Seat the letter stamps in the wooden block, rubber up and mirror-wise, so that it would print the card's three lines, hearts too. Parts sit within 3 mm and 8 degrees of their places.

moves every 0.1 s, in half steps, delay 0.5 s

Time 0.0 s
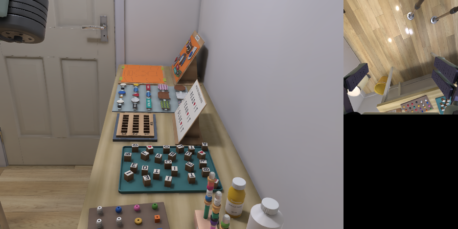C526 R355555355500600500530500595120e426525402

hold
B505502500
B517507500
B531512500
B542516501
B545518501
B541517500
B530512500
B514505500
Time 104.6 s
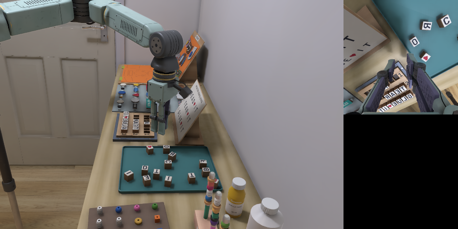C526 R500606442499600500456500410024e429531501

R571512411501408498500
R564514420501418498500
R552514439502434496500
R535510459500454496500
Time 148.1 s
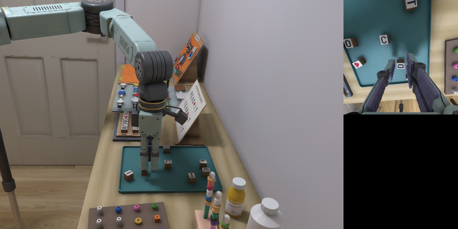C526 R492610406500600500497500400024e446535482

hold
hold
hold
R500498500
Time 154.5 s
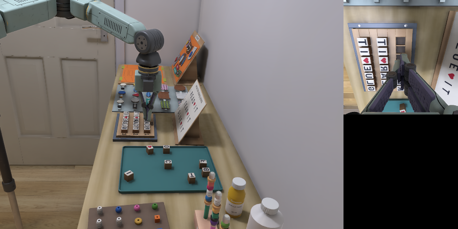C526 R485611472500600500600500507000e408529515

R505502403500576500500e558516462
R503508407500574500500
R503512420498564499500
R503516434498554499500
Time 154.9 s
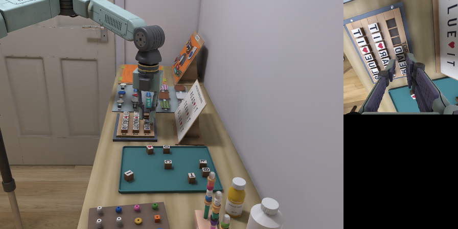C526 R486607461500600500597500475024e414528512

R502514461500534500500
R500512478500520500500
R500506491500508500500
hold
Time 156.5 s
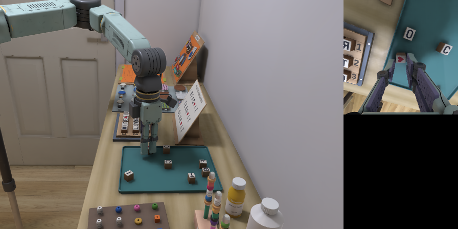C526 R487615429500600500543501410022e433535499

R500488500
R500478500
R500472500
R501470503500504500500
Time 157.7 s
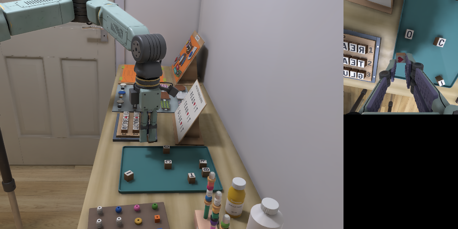C526 R487606434500600500525500403018e430531501

R495502583500598500500
R497506584501598498500
R497512571503584499500
R497514557502570501500
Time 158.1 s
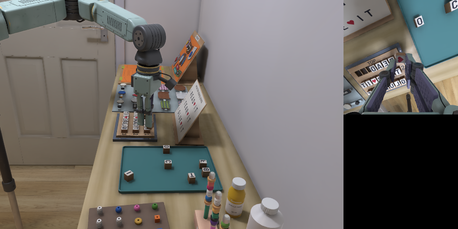C526 R486603451500600500457500410018e419531509

R498512535500546500500
R499510520500528500500
hold
hold
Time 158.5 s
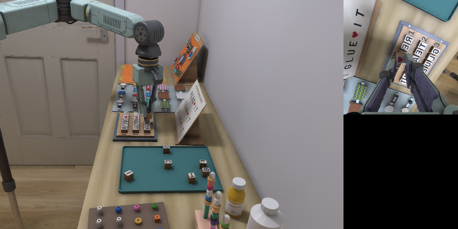C526 R485604470500600500408500461018e409534516

R500500500
hold
R500502500500502500500
R500512500
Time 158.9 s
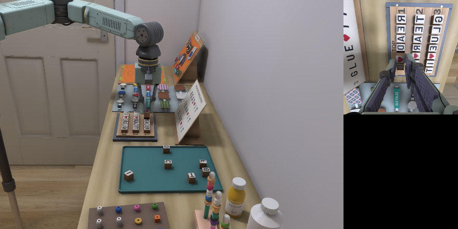C526 R485607477500600500400500491018e405536518

R502524501
R502526501
R500520500
R500510500
R500506500
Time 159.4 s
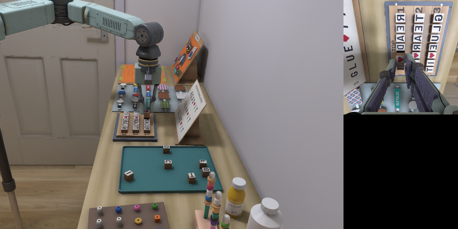C526 R485607477500600500400500492018e405536518

hold
hold
hold
R500504500500500500510
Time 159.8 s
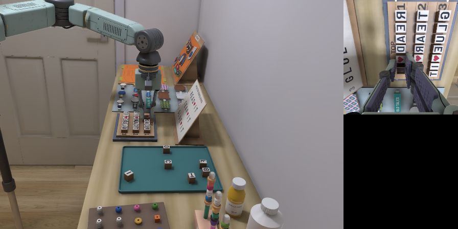C526 R485612477500600500400500492018e405538518

R500504500500500500506
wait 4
R500490500
R500474500
R499472502500500500476
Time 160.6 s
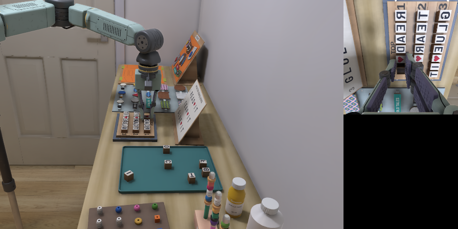C526 R485612477500600500400500492019e405539518

R499486502
R500498500
hold
hold
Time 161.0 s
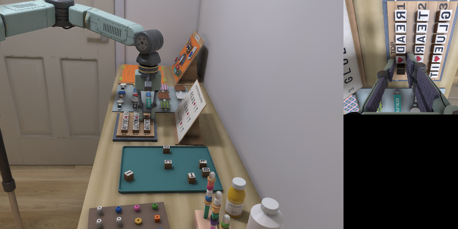C526 R485612477500600500400500492024e405538518

hold
R500512500
R500534500
R500538500
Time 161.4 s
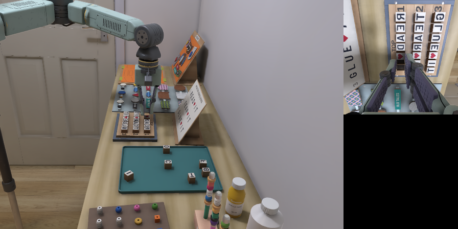C526 R485608477500600500400500492017e405537518

R500522500
R500522500
hold
hold
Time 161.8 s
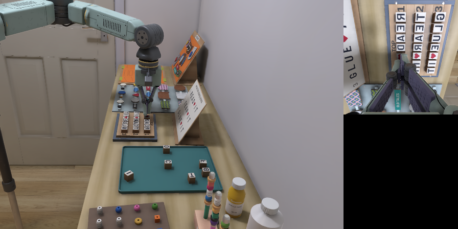C526 R485609477500600500400500492000e405537518

R500506500
R499492497502498501518
R498484483502494501500
R495480461500490500500
R492482433500482500500
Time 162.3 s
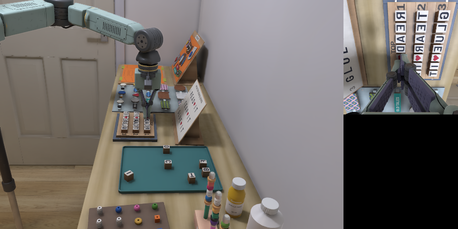C526 R485611477500600499400500492000e405538518

R491486410500476500500e537494481
R487488394500472500500e547498475
R487492390500472500500
R488496388500472500500
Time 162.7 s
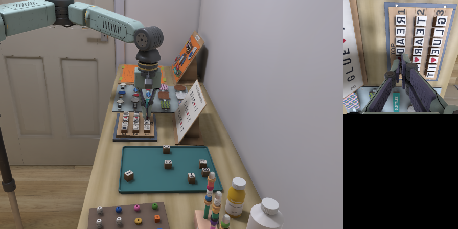C526 R484609474500600500401500489006e405537517

R488498388500470500500
R486500387500470500500
R486502387498470499500
R486508387498470499500
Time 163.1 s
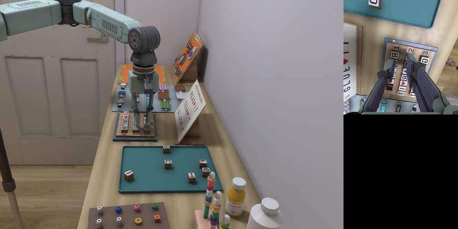C526 R482606454500600500404500471024e413535514

R488510392498470499500
R489512409499474502500
R490514425499480502500
R494512450498486499500e526518468
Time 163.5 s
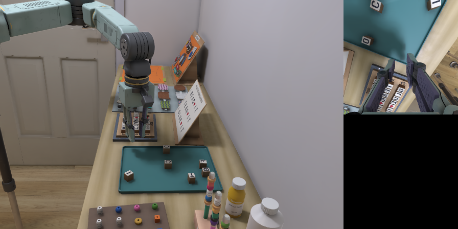C526 R480606432500600501412500453024e426534504

R499508472498492499500e512516486
R499504488e505506496
hold
hold
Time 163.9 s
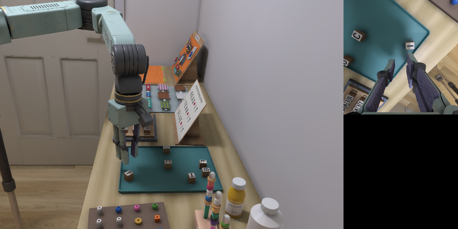C526 R477608407500600501425500434024e440534490

hold
R500514500
R499524502
R500524500
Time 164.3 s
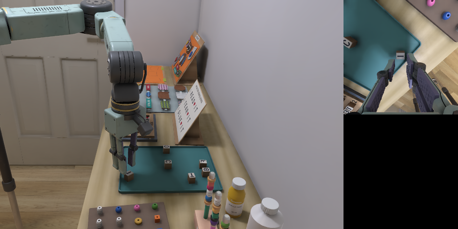C526 R477610402500600500428500430024e444537485

R500518500500498500486
R500510500
hold
hold
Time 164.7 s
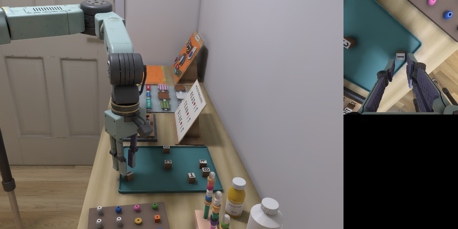C526 R477612402500600500428500430024e444537485

hold
hold
R500498500
R500488500
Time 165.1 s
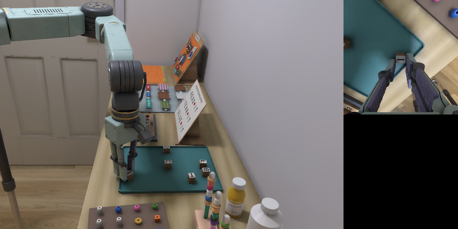C526 R477615402500600500429500430019e444539485

R500478500
R500470500
R501470503500502500500
R502476519500506500500
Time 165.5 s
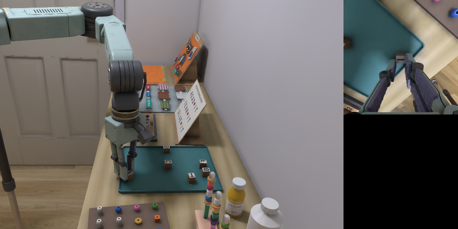C526 R477615402500600500429500430018e444539485

R504482540500510500500
R508484572500518500500
R510484598500524500500
R511486609500528500500
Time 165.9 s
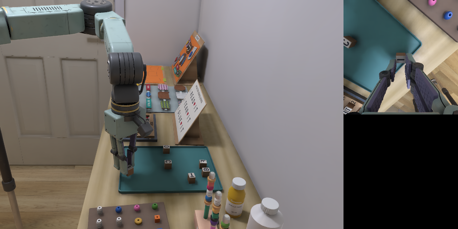C526 R477610402500600500429500430018e444537485

R513490615502528501500
R513494619502528501500
R513496619500530500500e432506553
R513498615500530500500e436510546
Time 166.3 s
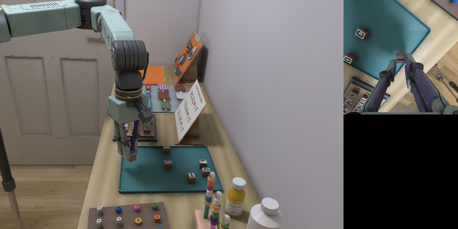C526 R478606414500600500421500438018e439534492

R513502617502530501500
R513504617502530501500
R512508616501528498500
R509512599501524498500
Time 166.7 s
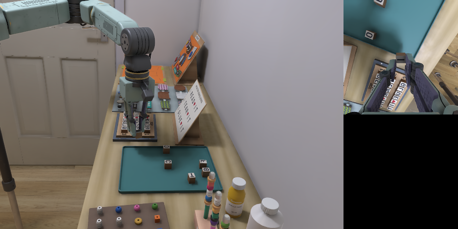C526 R480604436500600500411500454018e423533506

R508512581502522501500
R505510552502514501500
R504508531503508499500
R502504513501504498500
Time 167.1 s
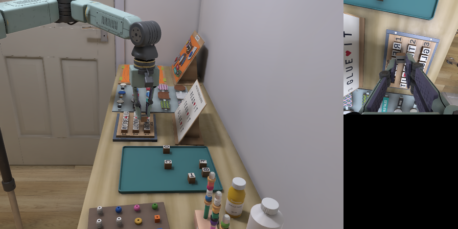C526 R483604465500600499403499477018e410534515

hold
hold
hold
hold
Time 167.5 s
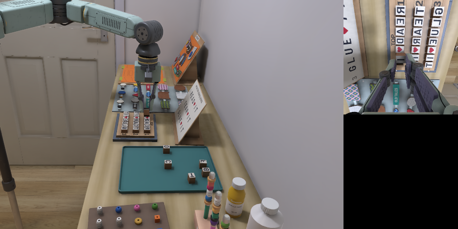C526 R484606480500600499400499490018e403536518

R501514498
R501526498
R501528498
R500520500
R500510500
